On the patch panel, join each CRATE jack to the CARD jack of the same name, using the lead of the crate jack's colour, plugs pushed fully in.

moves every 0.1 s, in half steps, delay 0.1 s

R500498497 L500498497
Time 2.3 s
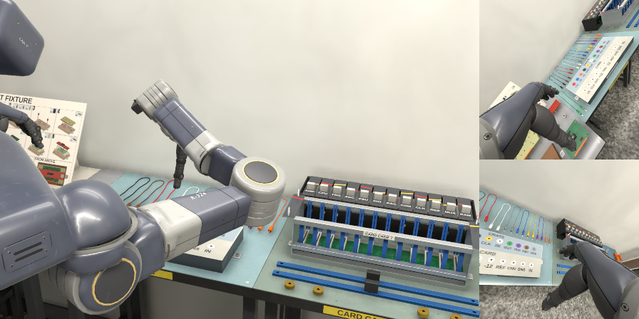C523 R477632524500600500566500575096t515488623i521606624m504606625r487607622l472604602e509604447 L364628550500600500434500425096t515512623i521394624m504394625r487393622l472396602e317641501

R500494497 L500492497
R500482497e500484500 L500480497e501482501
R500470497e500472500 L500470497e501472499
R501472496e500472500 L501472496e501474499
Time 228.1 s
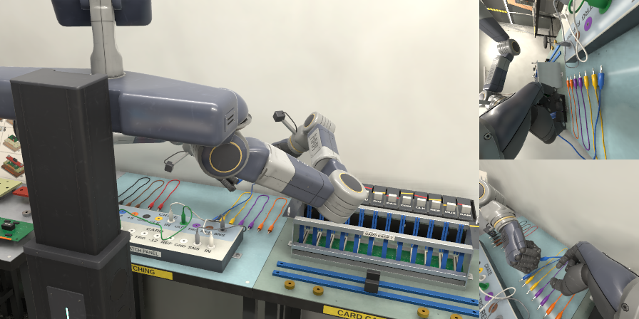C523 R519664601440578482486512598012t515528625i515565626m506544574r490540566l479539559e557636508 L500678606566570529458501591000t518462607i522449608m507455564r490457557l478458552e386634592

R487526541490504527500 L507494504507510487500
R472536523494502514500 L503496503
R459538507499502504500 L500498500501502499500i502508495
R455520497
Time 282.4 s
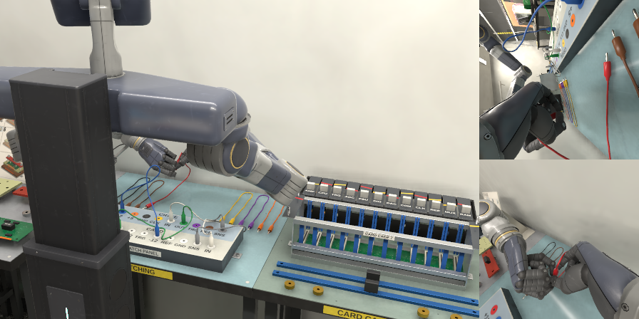C523 R454670627426564479486516598004t515533624i516560625m506544574r490540566l478539559e530644541 L453677625574561527466500594000t518463606i519449608m507455563r490457556l478458551e357637581

Rt501511496i502488496m500500498r500501498l501500499
Rt502520493i503480492m500500497r500500497l501500497
Rt502517494i503483494m500500497r500500497
Rm500500497r500500497
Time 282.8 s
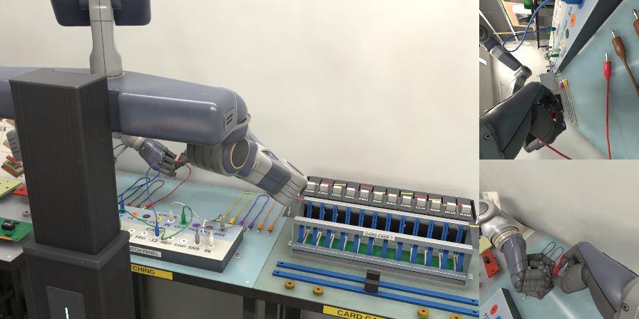C523 R455670627426564479486516598000t515536624i516557625m506544572r490540565l479539558e530644541 L453677625574561527466500594000t518463606i519449608m507455563r490457556l478458551e357637581

Rt502516494i503484493m500500497r500500497l501500498
Rm500500497r500500497l501501498
Ri503484494m500500497l500501498
Rt502511496i502489496m500500497r500501497l500500498
Rt501510497i501490497m500500497l500500498
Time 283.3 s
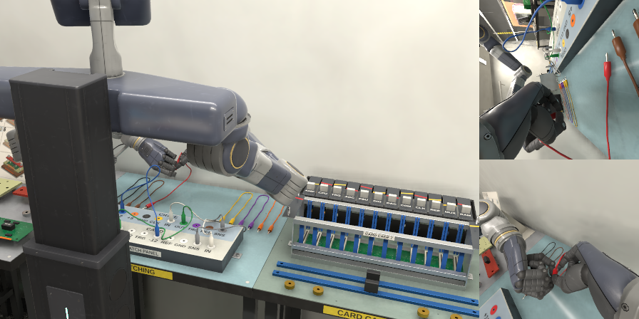C523 R455670627426564479486516598000t515536624i516556625m506544568r490540560l479540554e530644541 L452677625574561527466500594000t518463606i519449608m507455563r490457556l478458551e357637581

Rm500500497r500501497l500501498
Rm500500497l500501498
hold
Rt502511497i502489496m500501498r500501499l500501499
hold
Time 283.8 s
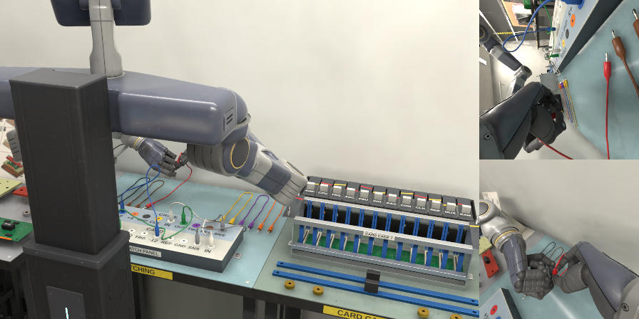C523 R455670627426564479486516598000t514535624i516556625m506544564r490541557l478541552e530644541 L452677625574561527466500594000t518463606i519449608m507455563r490457556l478458551e357637581

Rt502514496i502487495r500502499
Rt503521492i504479491m500500501
Rt503524491i504477490
Rt503524490i504477489m500499500
Rm500500499r499500500
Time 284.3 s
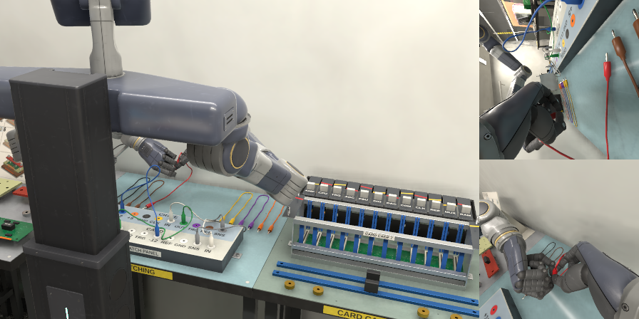C523 R455670627426564479486516598000t514536624i516556625m506545563r490543556l478542551e530644541 L452677625574561527466500594000t518463606i519449608m507455563r490457556l478458551e357637581

Ri503477489
Rt504516493i502484492
Rt504510496i501489495m500500501
Rt503499502i498507502m500498512r500497510l501497509
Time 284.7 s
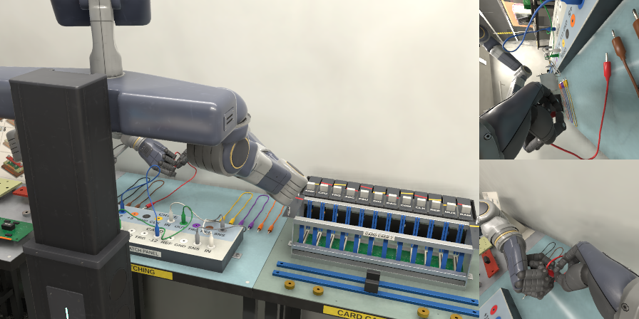C523 R455670627426564479486516598000t512543622i518550623m506545562r490543556l478542551e530644541 L452677625574561527466500594000t518463606i519449607m507455563r490457556l478458551e357637581

hold
Rt502500502
Rt502502500i500499500m500501503l500500502
Rt504520491i504479491m500501498r500501499l500500499 Li501505496
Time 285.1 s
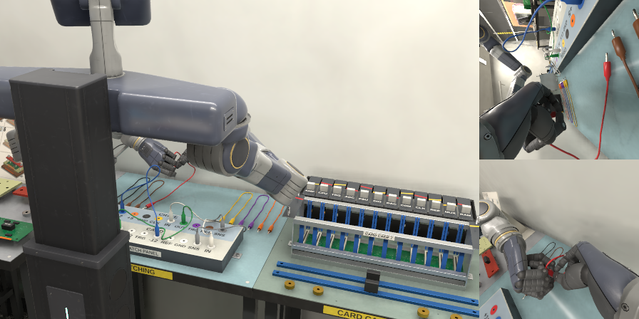C523 R455670627426564479486516598000t514542624i516556625m506543574r490540565l479539559e530644541 L452677625574561527466500594000t518463606i519449607m507455563r490457556l478458551e357637581

Rt506536478i508462477m500500497r500500497l501500497 Lt500497499i501503497
Rt508543468i510457467m500500497 Lt500498499i501502498m500500502r500501501l501501502
Rt509542470i510459468m500500497r500500497l501501497 Lm500501503r500501502
Rt510539472i509460469m500500497r500500497l501500497 Li500502499m500501503r500501503l501501503
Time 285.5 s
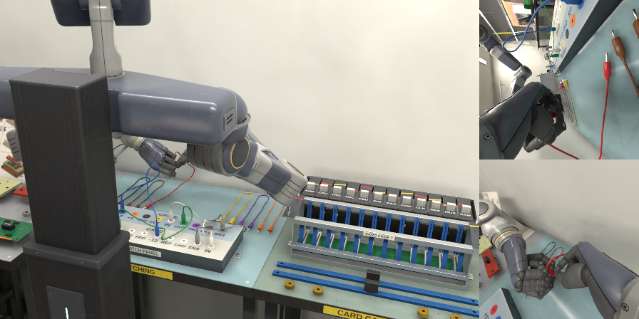C523 R455670627426564479486516598000t512546622i517552624m506543572r490540563l479539557e530644541 L452677625574561527466500594000t518463606i520449607m507455563r490457556l478458551e357637581

Rt506489506i498511504m500500504r500500503l500500503 Lt500497499m500501502
Rt506489506i497517509m500498503r500500503l500500503
Rt506489506m500498502r500501502l500500502 Lt501496498i501504499
Rt507494503i498510505 Li501503499r500500499
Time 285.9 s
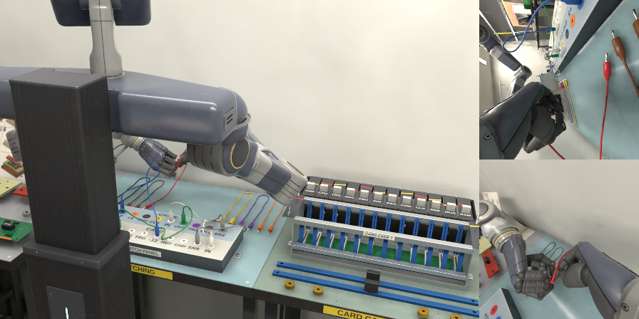C523 R455670627426564479486516598000t509553619i519540619m506544572r490540564l479539558e530644541 L452677625574561527466500594000t517463607i519448607m507456566r490458559l479459554e357637581

Lt500497498i500502499
Rm500500499r500500499l500500499 Lr500501500
Ri498508504 Lm500500501r500500501
Rt507495503 Lt501497499
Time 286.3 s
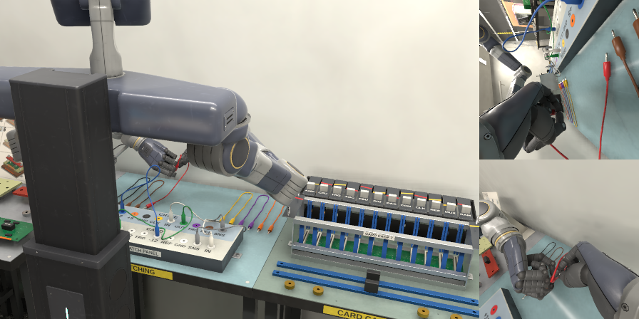C523 R455670627426564479486516598000t509553619i519541620m506544572r490541564l479539558e530644541 L453677625574561527466500594000t517463607i519448608m507456566r490458559l479459554e357637581

Rt507492503i498511504
Rt507484505i497518505m500499501r500500502l500500501
Rt507477505i497524505m500500502l500500502
Rt506476505i496525506r500500502
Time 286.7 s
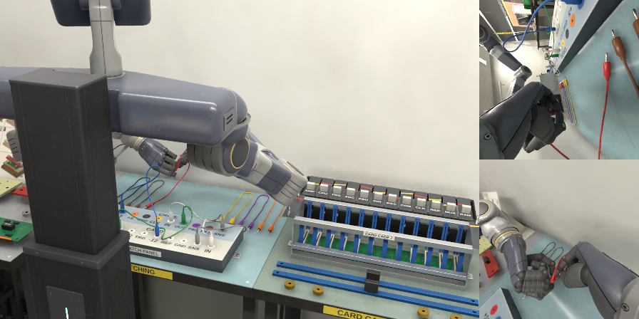C523 R455670627426564479486516598000t508552619i519541620m506544572r490540564l479539557e530644541 L452677625574561527466500594000t517463607i519448608m507456567r490458560l479459554e357637581

Rt507480504m500500502
Rt504491501i499507501r500500501 Lt500497498i501503498
Lt500498499i501503499
hold
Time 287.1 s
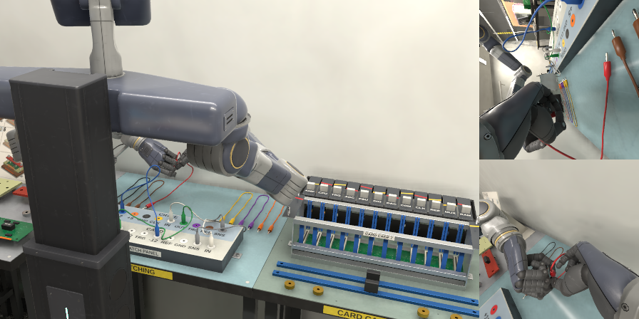C523 R455670627426564479486516598011t515528624i515565625m506544574r490540566l478539559e530644541 L452677625574561527466500594000t518462606i519448608m507456567r490458560l479459554e357637581

Rt499500500
Li500503498
Rt500501500
hold
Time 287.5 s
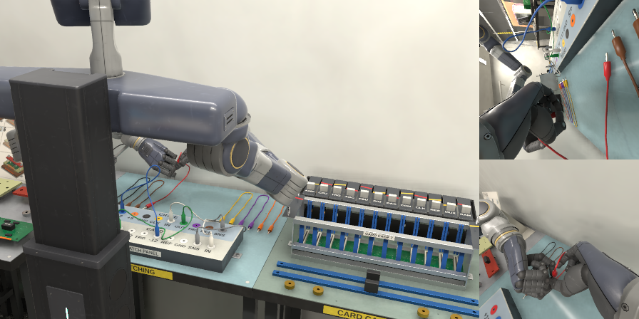C523 R455670627426564479486516598012t515527624i515565625m506544574r490540566l478539559e530644541 L452677625574561527466500594000t518462606i520448608m507456567r490458560l479459554e357637581

hold
hold
R500498494t500502500i500498500
R500496492t500505500i500496500
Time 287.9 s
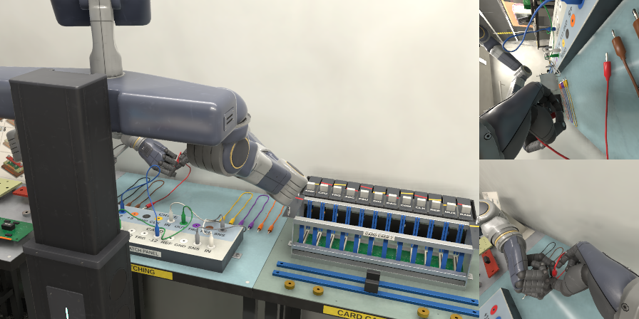C523 R455670627426564479486516598011t515528624i515565625m506544574r490540566l478539559e530644541 L452677625574561527466500594000t518462606i519448608m507456567r490458560l479459554e357637581

Ri500496500
Rt500504500i500496500 Li501504498m500500499r500500499
Rt499504500i500496500
Rt500503499i500497499 Lt500497499
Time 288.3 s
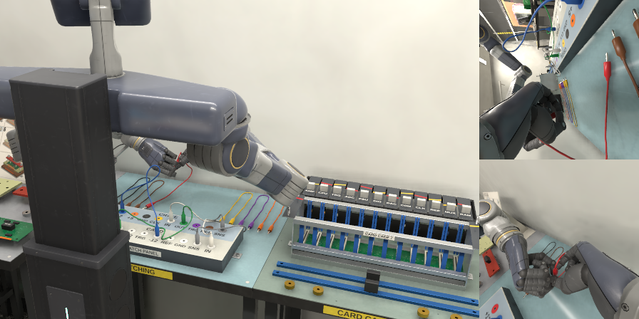C523 R455670626426564479486516598005t515533624i516561625m506544574r490540566l478539559e530644540 L453677625574561527466500594000t518462606i519449608m507456567r490458560l479459554e357637581

Rt501511496i502489496m500500497r500500498l501500498 Lm500499499l500500499
Rt501503499i501496499m500500499r500499500l501500500 Lr500500499
Rt501510497i502489497m500500498r500500498l500500499 Lt500497498i500504497
Rt502518494i503482493m500500497r500500497l500500498 Lm500500499
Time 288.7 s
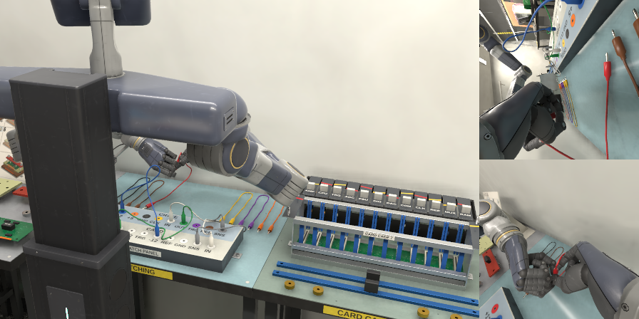C523 R454670626426564479486516598000t515536623i516558625m506544573r490540565l479539558e530644540 L453677625574561527466500594000t518463607i520449608m507456566r490458559l478459553e357637581

Rt502521492i503479491 Lr500499499l500499499
Rt503521492m500500497r500500497l501501497 Li501504497
Ri503479491m500500498 Lt500496499m500500499
Rt503513495i498486494m500500499l501500500 Lr500500499
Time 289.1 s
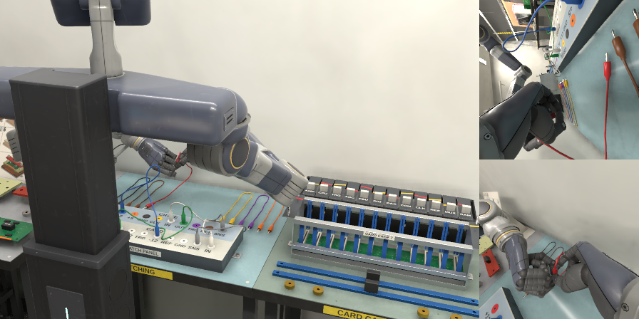C523 R455670626426564479486516598000t514538623i521557625m506544570r490540562l479539556e530644540 L452677625574561527466500594000t517463606i519449608m507456565r490458558l478459552e357637581

Rt502500500i498496498m500500503r500500502l500500502
Rt502491501i499507500m500500502l500500503 Li501505496m500500499
Rt501490501i498508500m500500502 Lt500496498l500500499
Rt501490501i497509501m500500502r500500502l500500502 Lr500499499
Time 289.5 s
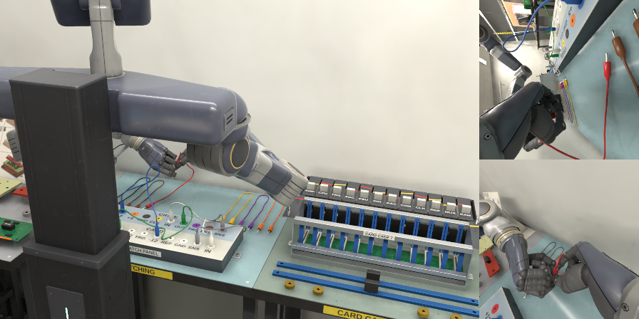C523 R454670626426564479486516598001t514535624i517559625m506544571r490540563l479540557e530644540 L453677625574561527466500594000t517462607i519449608m507456564r490458557l478459552e357637581

Rt500496500i499505500r500500502 Lm500499499
Ri500501500m500500502r500500502 Li501506496
Rm500500502l500499501
Rr500500501
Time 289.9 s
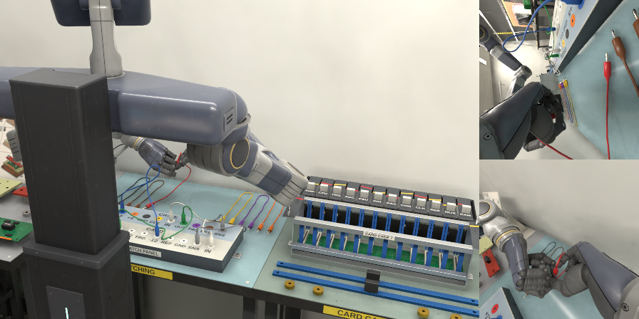C523 R455670626426564479486516598012t515528624i515567625m506544573r490540565l479540559e530644540 L452677625574561527466500594000t517462606i519449608m507455563r490457556l478459551e357637581

Rt501499501
hold
hold
hold
